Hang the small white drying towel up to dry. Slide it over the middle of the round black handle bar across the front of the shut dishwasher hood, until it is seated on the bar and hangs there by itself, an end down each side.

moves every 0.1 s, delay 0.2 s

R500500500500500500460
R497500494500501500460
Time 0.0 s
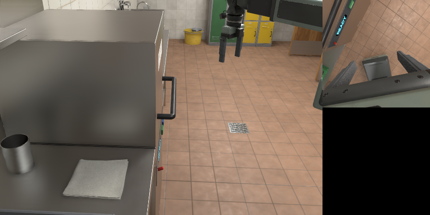C528 R581614581500600500574500567110e593547559

R493500484500502500460
R488500472500503500500
R484500462500505500460
R480500456500506500480
R479500455500505500500
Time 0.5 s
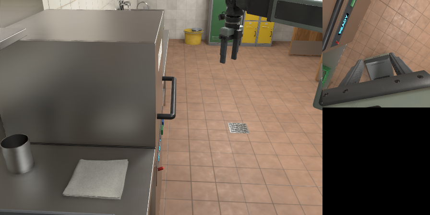C528 R577614572500600500577500564070e591547552

R479500455499505500500
R478500456499506500500
R477500457499506501500
R476500457499506501500
R476500458499506500500
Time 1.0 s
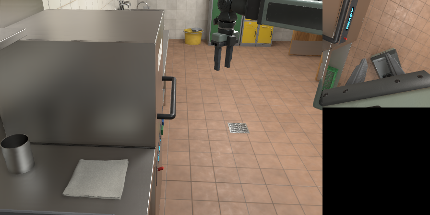C528 R565614547500600501583499555050e582547530

R475500458500506500500
R473500458500506500500
R473500459499506501500
R472500460499506501500
R471500461499506500500
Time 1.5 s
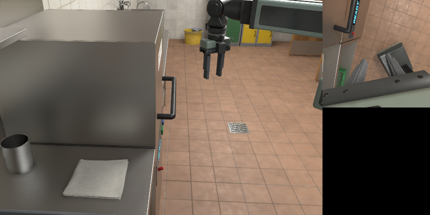C528 R551614523501600501589499545050e572547509

R470500462499506500500
R469500462499506501500
R468500463500506501500
R466500464500507500500
R465500465499507500500
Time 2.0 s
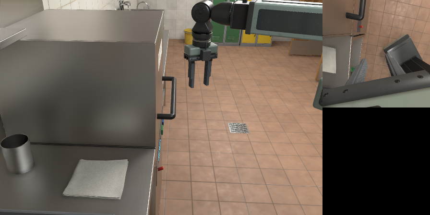C528 R534614501501600500594499534050e558547492

R464500467499506500500
R463500469499506500500
R461500470500507501500
R460500472500507501500
R459500474499506500500
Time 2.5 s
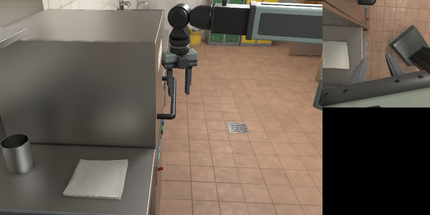C528 R514614482502600500598498522050e539547477

R457500476499506500500
R456500478500506500500
R455500481500506500500
R454500484500507501500
R453500487500506501500
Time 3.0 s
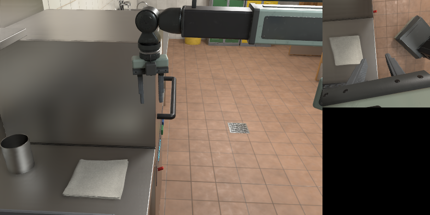C528 R490614469503600501600497509050e516547465

R452500490500506500500
R458500493499505500500
R468500496499503501500
R482500498500502501500
R494499499
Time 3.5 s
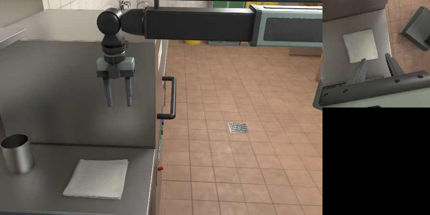C528 R466614463503600500600497498050e490547460

hold
hold
R500500500
R500502500
R500506500e500506500
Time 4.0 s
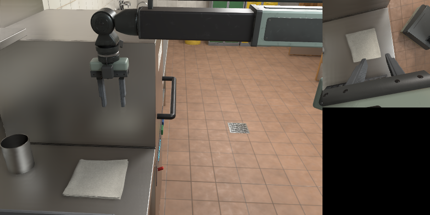C528 R463614462502600500600498497050e486547459

R500511500e500511500
R500515500e500515500
R500519500e500518500
R500522500e500521500
R500525500e500522500
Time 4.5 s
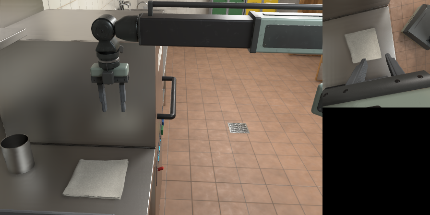C528 R462619462502600500600498497050e486551459

R500528500e500522500
R500528500e500521500
R500527500e500521500
R500528500e500521500
R500528500e500521500
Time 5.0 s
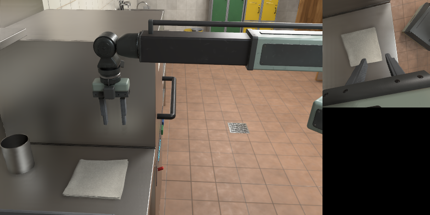C528 R462632462502600500600498497050e486563459

R500527500e500521500
R500527500e500521500
R501527500e500521500
R501528500e500521500
R500528500e500521500
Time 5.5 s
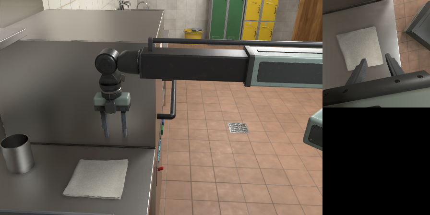C528 R462644462502600500600498497050e486576459

R500528500e499521500
R500528500e499521500
R500527500e499521500
R500529500e499521500
R500528500e499521500
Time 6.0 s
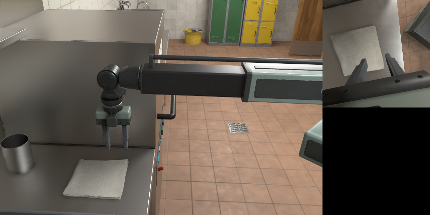C528 R463657462502600500600498497050e486588459

R500527500e499521500
R500527500e499521500
R500528500e500521500
R500527500e500521500
R500528500e500521500
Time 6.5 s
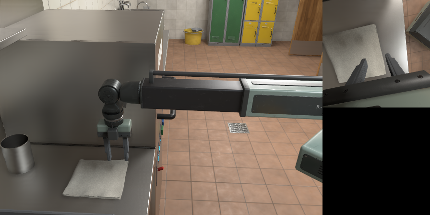C528 R462669462502600500600498497050e486601459

R500528500e500521500
R500527500e500521500
R500524500e499521500
R500520500e499520500
R500514500e499514500
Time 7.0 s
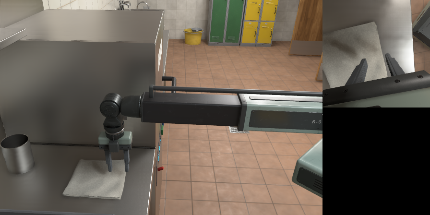C528 R462682462502600500600498497050e486613459

R500507500e500507500
hold
hold
hold
hold
hold
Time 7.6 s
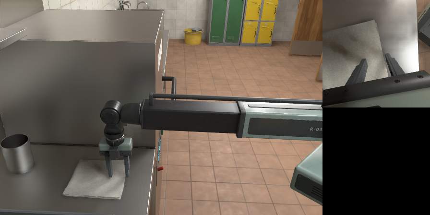C528 R462687462502600500600498497050e486620459

hold
R500501500
hold
R500502500
R500503500
R500504500
R500504500
R501504500
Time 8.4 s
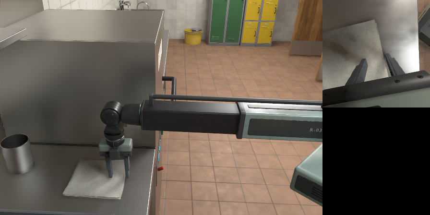C528 R462688462502600500600498497050e486621459

R500504500
R500499500
R500499500
hold
hold
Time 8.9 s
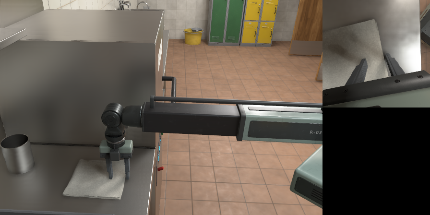C528 R462689462501600500600499497050e486623459

hold
hold
hold
R500501500
R500502500
R500500500
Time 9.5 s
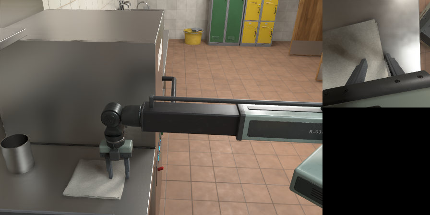C528 R462689462502600500600498497050e486622459

hold
hold
hold
hold
R500500500500500500490
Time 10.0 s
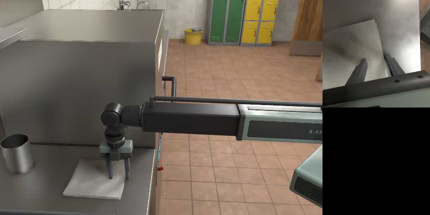C528 R462689462502600500600498497050e486622459

hold
hold
hold
hold
hold
R500500500500500499491
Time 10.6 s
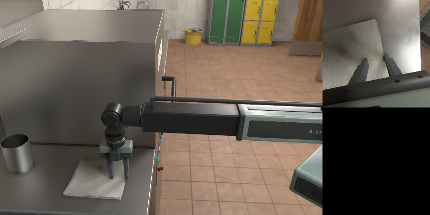C528 R462689462502600500600498497040e486622459

hold
hold
hold
hold
hold
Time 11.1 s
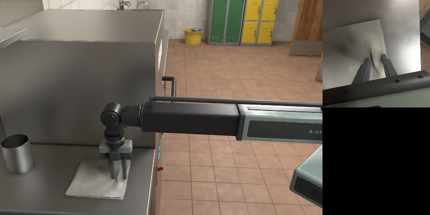C528 R462689462502600500600498497031e486622459

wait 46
R500500500500500500490
hold
hold
hold
R500500500500500500495
hold
R500500500500500500490
hold
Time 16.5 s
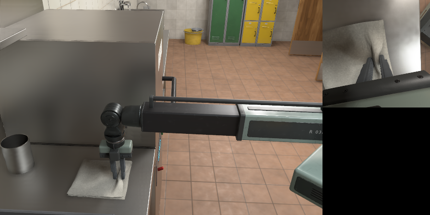C528 R462689462502600500600498497019e486622459

R500500500500500500495
hold
hold
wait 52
R500497500
R500493500e499493500
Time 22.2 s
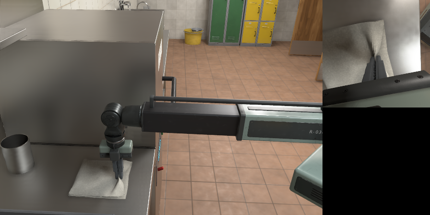C528 R462689462502600500600498497003e486622459

R500488500e499488500
R501483500e499484500
R500479500e499480500
R500476500e499478500
R500473500e499478500
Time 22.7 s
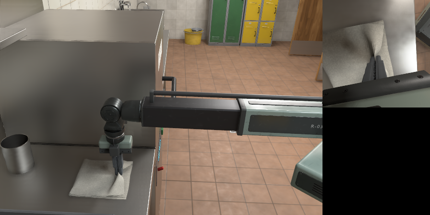C528 R462683462502600500600498497003e486617459

R500472500e499479500
R500471500e499479500
R500472500e499479500
R500471500e499479500
R500471500e499479500
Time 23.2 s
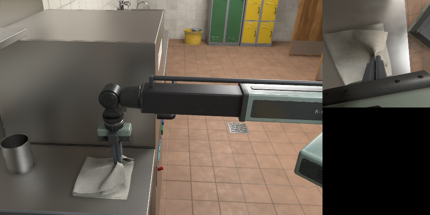C528 R462671462502600500600498497003e486605459

R500471500e499479500
R500472500e499479500
R501472500e499479500
R501472500e499479500
R500472500e499479501
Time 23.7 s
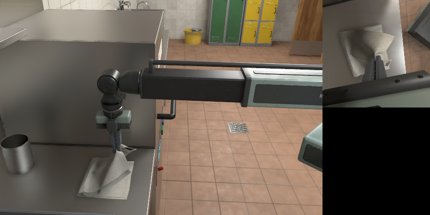C528 R462658462502600500600498497003e486592459

R500472500e498479501
R500472500e499479500
R500471500e499479500
R500471500e499479500
R500472500e499479500
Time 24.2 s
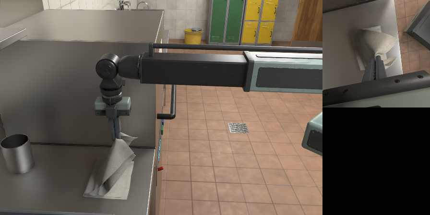C528 R462646462502600500600498497003e486580459

R500472500e499479500
R500472500e499479500
R500472500e499479500
R500474500e499479501
R500478500e499479501
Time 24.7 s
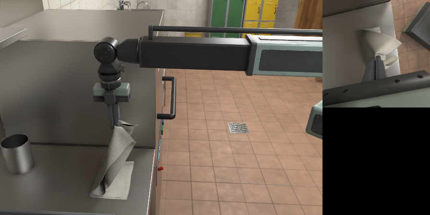C528 R462633462502600500600498497003e486567459

R500484500e499484500
R500492500e499492500
R500498500
hold
hold
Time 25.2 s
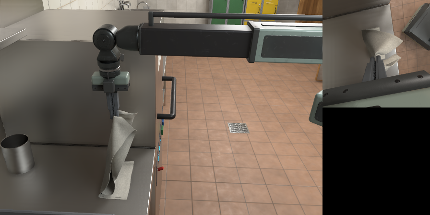C528 R462625462502600500600498497003e486558459

hold
hold
hold
hold
hold
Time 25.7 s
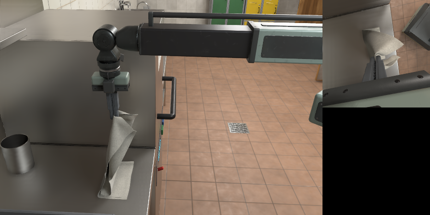C528 R462625462502600500600498497003e486558459

hold
hold
hold
hold
hold
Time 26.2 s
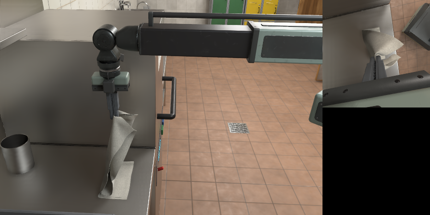C528 R462625462502600500600498497003e486558459

hold
hold
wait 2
R512499500
R525499499
R538499499
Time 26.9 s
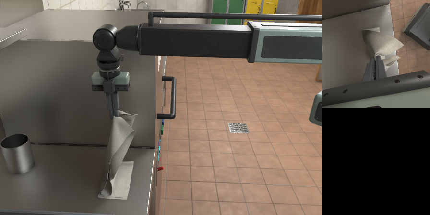C528 R463625462502600500600498497003e486558459

R548500500500501500500
R552500501
R552500502500501500500
R552500504
R551500506500500500500
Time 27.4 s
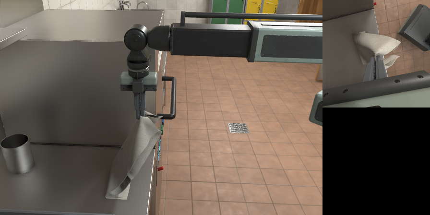C528 R487625462501600500600499496003e508558459

R550500510
R549500515500501500500
R545500523
R540500531
R532500539500500500500
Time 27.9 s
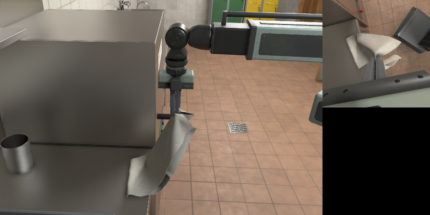C528 R515625468500600500600500495003e537558463

R526500544500500501500
R521500547500500502500
R518500549501500503500
R516500550501500504500
R514499550501500504500
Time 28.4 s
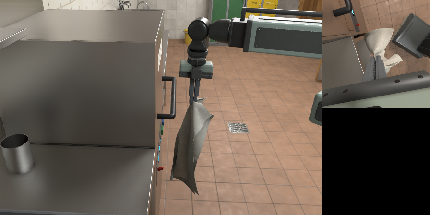C528 R531625492497600499600503495003e555558481

R512499550501500505500
R509498551502500507500
R508497551502500509500
R507495549501500512500
R505492547501500515500
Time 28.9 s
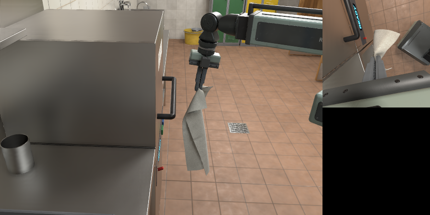C528 R538624520485599500599515495003e567558503

R504488545502500517500
R503485540502500517500
R501482536502501518500
R500479532501501519500
R500477529501500519500
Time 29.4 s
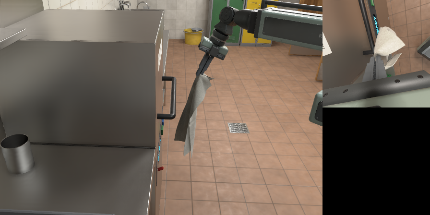C528 R540618544457590501590543496003e584558523

R499474527502500519500
R498472525502500519500
R498470523501500519500
R496467522501500519500
R493465523501500519500
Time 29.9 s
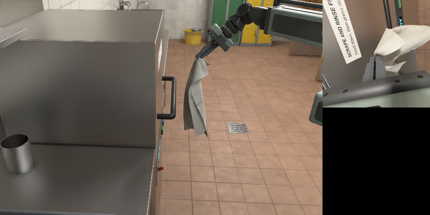C528 R540604560428569503569572497003e600558535

R491463523501500518500
R487461523501500519500
R482459523501500519500
R477458524501500519500
R471458524501500518500
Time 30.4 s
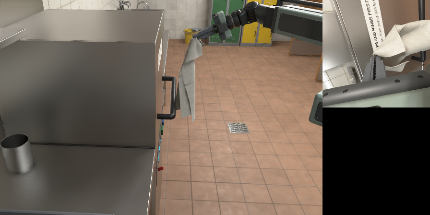C528 R535585573408540504540592498003e607558546

R465460523500500517500
R462464520500500515500
R464471516501500512500
R467477511500500509500
R473483508500500507500
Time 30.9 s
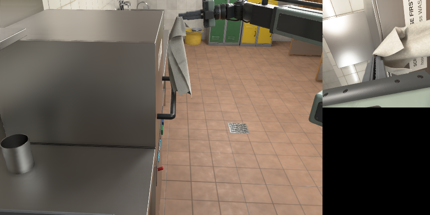C528 R518565586401510505510599500003e598558559

R479488506500500505500
R484492504
R489495502500500502500
R495497501
R499498500
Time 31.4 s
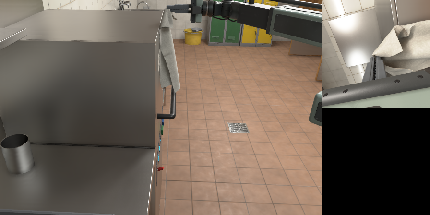C528 R506559590400501505501600500003e586558565

hold
hold
hold
hold
hold
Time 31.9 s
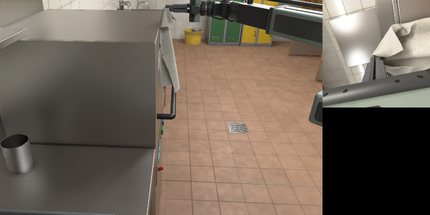C528 R505558590400500505500600500003e585558565

R500499499
hold
R500499500
hold
hold
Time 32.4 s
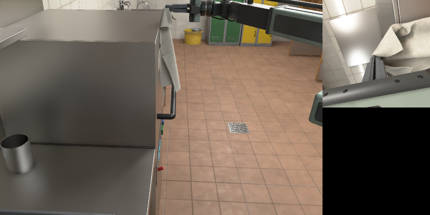C528 R505558590400500505500600500003e585558565

hold
hold
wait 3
R500502500
R500506500e500506499
R500510500e500512499
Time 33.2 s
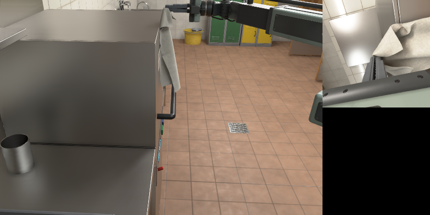C528 R505558590400500505500600500003e585558565

R500514500e500516499
R500518500e500518499
R500521500e500520499
R500524500e500521499
R500526500e500521499
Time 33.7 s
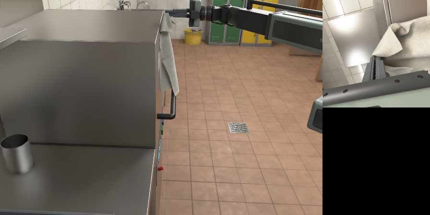C528 R505565590400500505500600500003e585564565

R500527500e500521499
R500524500e500521499
R500523499e500521499
R500523499e500521499
R500524500e500521499
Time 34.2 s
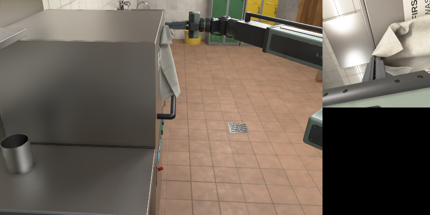C528 R505578590400502505502600500003e585577565

R500524500e500521499
R501524500e500521499
R501523500e500521499
R500523500e500521499
R500524500e500521499
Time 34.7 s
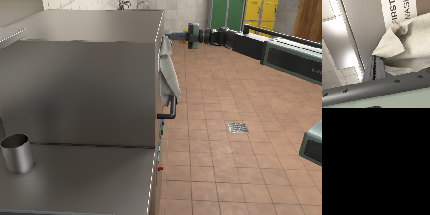C528 R505591590400502505502600500003e585589565

R500524500e500521499
R500524500e500521499
R500523500e500521499
R500523500e500521499
R500523500e500521499
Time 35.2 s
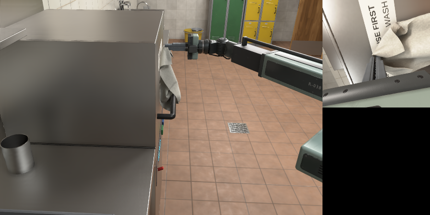C528 R505603590400502505502600500003e585602565

R500523500e500521499
R500522500e500521499
R500523500e500521499
R500524500e500521499
R500524500e500521499
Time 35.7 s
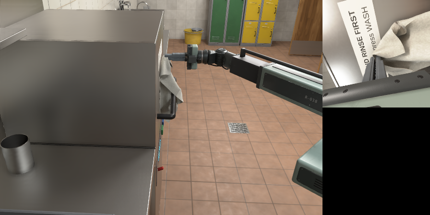C528 R505615590400501505501600500003e585614565

R500524500e500521499
R500522500e500521499
R500521500e500521499
R500519500e500521499
R500515500e500518499
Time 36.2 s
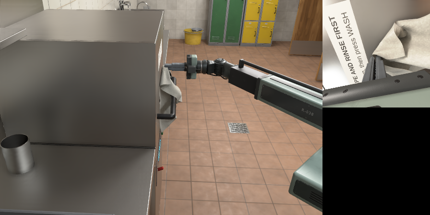C528 R505628590400501505501600500003e585627565

R501510500e500512499
R501505500e500506499
hold
hold
hold
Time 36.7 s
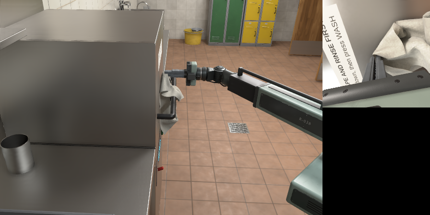C528 R505635590400500505500600500003e585635565

hold
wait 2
R500506500500500497500
R500514500500501494500
R500522500500501491500
R500528500500500488500
